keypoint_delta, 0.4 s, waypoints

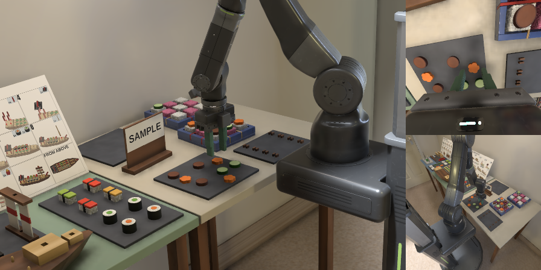R -8 749 1721, 0 100 0, 72 0 69, 38. Base. Camera 800, -2 38 93, 100 6 0

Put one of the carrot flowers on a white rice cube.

R500527500500500500501500499 B500500500
